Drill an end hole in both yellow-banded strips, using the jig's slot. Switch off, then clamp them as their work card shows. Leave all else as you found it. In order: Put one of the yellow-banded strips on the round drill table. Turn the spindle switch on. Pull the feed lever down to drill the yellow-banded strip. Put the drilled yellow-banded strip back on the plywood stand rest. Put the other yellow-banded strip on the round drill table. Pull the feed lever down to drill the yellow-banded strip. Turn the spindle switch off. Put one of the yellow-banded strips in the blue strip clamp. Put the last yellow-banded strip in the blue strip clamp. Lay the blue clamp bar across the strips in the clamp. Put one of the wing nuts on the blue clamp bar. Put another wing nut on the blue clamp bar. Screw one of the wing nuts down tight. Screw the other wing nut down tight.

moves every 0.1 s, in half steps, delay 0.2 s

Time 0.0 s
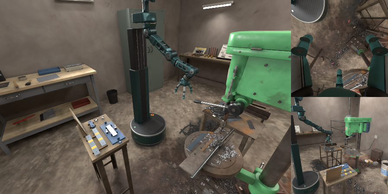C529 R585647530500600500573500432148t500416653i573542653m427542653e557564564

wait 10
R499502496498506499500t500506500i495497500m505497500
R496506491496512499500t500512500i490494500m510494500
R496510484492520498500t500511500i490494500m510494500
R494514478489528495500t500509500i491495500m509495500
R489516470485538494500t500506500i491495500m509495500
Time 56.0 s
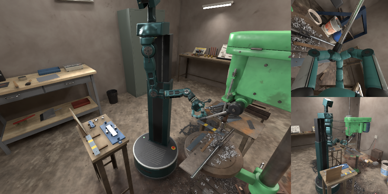C529 R592643431497520402413452493000t500497631i509505632m491505632e514625499

R503512490t500500499i495497497m506497497
R503512490t500497502i499500501m501499501
R503508490t500499501i497498499m503498499
R502506494t500496503i502501502m498501502
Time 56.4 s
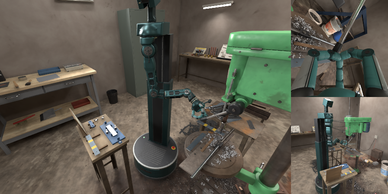C529 R592645430497521402413452493000t500496631i509505632m491505632e514625499

R502506494t500502499i494497496m506497496
R505508491t500508493i486492487m514492487
R505510489t500512488i480489478m520489478
R507512489t500511489i483490481m517490481
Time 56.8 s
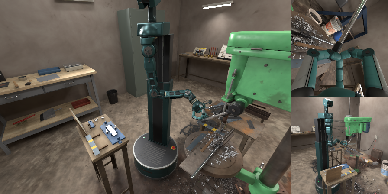C529 R593645430497521402413452493000t500495632i509505633m491505633e515625499

R507512489t500508493i487492487m514492487
R505512489t500505496i491495492m510494492
R505508491t500502499i495497496m505497496
R502506494t500498502i499500501m501500501
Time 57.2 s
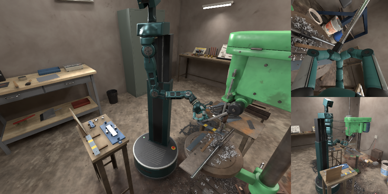C529 R594648428497521402413452493000t500495631i508505632m492505632e516625499

Rt500496503i503502503m497502503
Rt500496503
Rt500502498i494497495m506497495
Rt500510493i483490484m517490484
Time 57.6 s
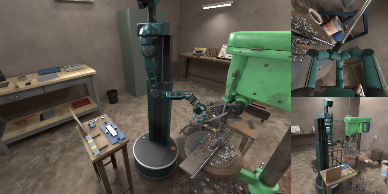C529 R594648428497521402413452493003t500494632i510506634m490506634e517625498

Rt500514489i478488477m522487477
Rt500513490i482490482m518489482
Rt500510493i486492487m514492487
Rt500506496i490494492m510494492
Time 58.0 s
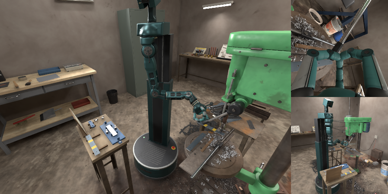C529 R594648428497521402413452493000t500495631i508505632m492505632e517625498

R498498499t500504498i492496494m508496494
R492484508t500492502i503502500m497502500
R482466520t500476505i518510504m482510504
R472442534t500471505i525514505m475514505
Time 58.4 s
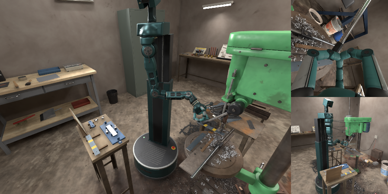C529 R594647428497521402413451493000t500495632i508505633m492505632e516625499

R466426541t500471505i520512504m480512504
R467416539t500481503i510506501m490506501
R473408532t500494501i502501500
R479404525t500503499i498499499m501500499
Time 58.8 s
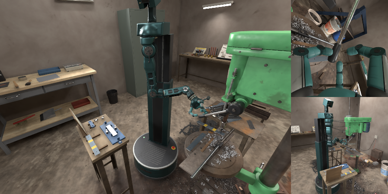C529 R587632437497521402413452492057t500462637i532518637m470518637e509625501

R486402521499500502500t500506499i496498499m501499500
R492402521498498506500i496498499
R503418519494492513500t500503500i498499500m501499500
R519454522491482525500t500502501
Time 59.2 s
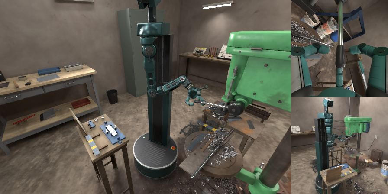C529 R584612442498521402414450491052t500465636i529517636m470517637e513625501

R533486523488472538500m501499500
R543504524483462549500t500501500
R547516525481458557500m501499500
R548524523479454563500i499500500m501499500
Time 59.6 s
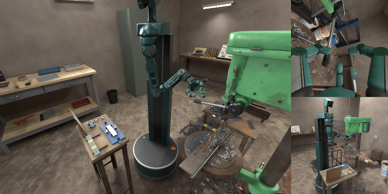C529 R591606446513513402433429481049t500467637i528516636m471517637e518625501

R546532521480452565500
R543542518482452568500
R540550515482450568500
R537556510482448566500
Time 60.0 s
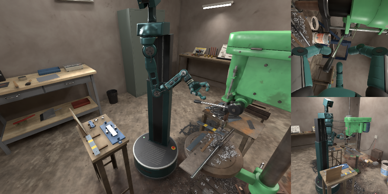C529 R601613451541512409481404479048t500468637i528516636m472516636e519624501

R531562508484448566500
R529564508486448567500
R526568505488446567500
R524572504491444566500
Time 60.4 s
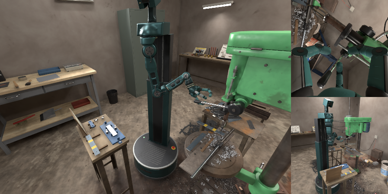C529 R609626454563528427535406494048t500468637i528516636m472516636e521624500

R520572503491444564500
R516572502493442564500
R514570502497442564500
R512570501499440564500
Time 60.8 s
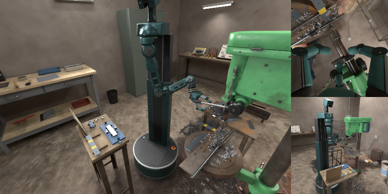C529 R613642455568556452571433523048t500468637i528516636m472516636e526623497

R508568500499440564500
R504564499502440563500
R501558498505440559500
R497552497507440558500
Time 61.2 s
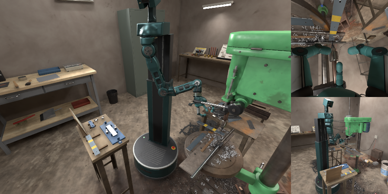C529 R615658456549584479577469556048t500468637i528516636m472516636e537619493

R494546498506442553500
R492538498506450547500
R490530499506458539500
R490522499506466531500
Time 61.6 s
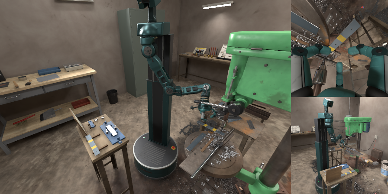C529 R613668456521598497557490581048t500468637i528516636m472516636e549613489

R492516500504472522500
R496510499503482513500
R498506499502490509500
hold
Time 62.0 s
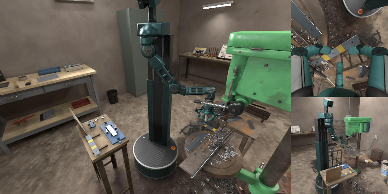C529 R611672456499600504537497593048t500468637i528516636m472516636e554609488

hold
hold
hold
hold
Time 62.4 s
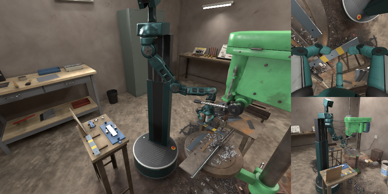C529 R611673455497600504535497594048t500468637i528516636m472516636e555609487

hold
hold
hold
hold
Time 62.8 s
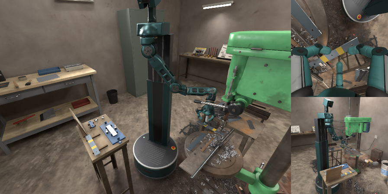C529 R611673456497600504535497594048t500468637i528516636m472516636e555609487

hold
hold
hold
hold
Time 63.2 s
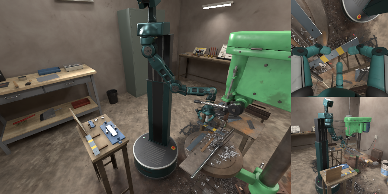C529 R611673456497600504535497594048t500468637i528516636m472516636e555609487

hold
hold
hold
hold
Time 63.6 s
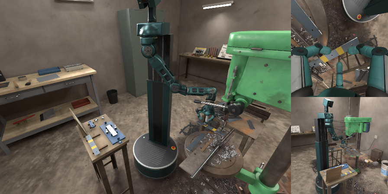C529 R611673456497600504535497594048t500468637i528516636m472516636e555609487

hold
hold
hold
hold
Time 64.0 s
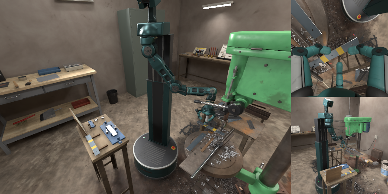C529 R611673456497600504535497594048t500468637i528516636m472516636e555609487

hold
hold
hold
hold
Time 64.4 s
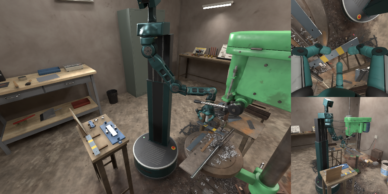C529 R611673456497600504535497594048t500468637i528516636m472516636e555609487

hold
hold
hold
hold
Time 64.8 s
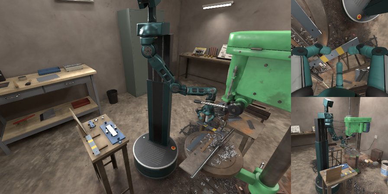C529 R611673456497600504535497594048t500468637i528516636m472516636e555609487

hold
hold
hold
hold
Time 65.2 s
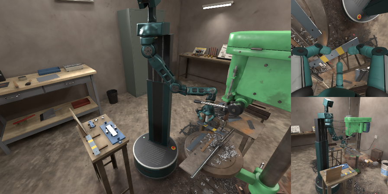C529 R611673456497600504535497594048t500468637i528516636m472516636e555609487

R499502502
R505512505
R510524511
R513538514500502500500
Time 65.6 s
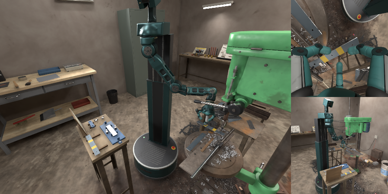C529 R611674456497600504535497594048t500468637i528516636m472516636e556608488

R515548514
R510544509500502500500
R506532502t500502500i498499500m502499500
R500518500t500508500i493496500m507496500
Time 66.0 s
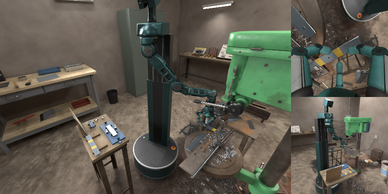C529 R613683459496600504536498593048t500468637i528516636m472516636e561604488

Rt500511500i490494500m510494500
R500502500t500506500i491495500m510495500
R500502500t500499500i496498501m500500499
Rt500500498i499500499m503498498
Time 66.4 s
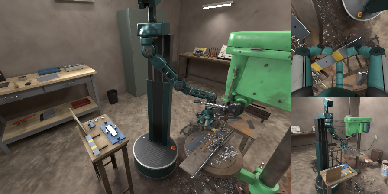C529 R614685459497600504537497593033t500474638i519511636m478513638e562603487

Rt500504497i497499497m505497496
Rt500504498i498499498
Ri498499499m506497498
hold
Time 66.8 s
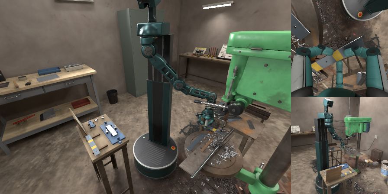C529 R614685459497600504537497593031t500474636i517510634m478513636e562603487

hold
hold
hold
hold
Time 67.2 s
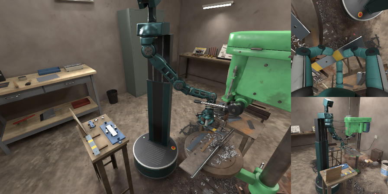C529 R614685459497600504537498593030t500474637i516509634m478513637e562603487

hold
hold
R494500507497500497500
R488500515493500494500
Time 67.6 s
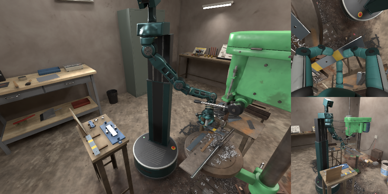C529 R614685459497600504537497593030t500474637i516509634m478513637e562603487

R476500529493500494500
R467498539
R463496544
R465496546
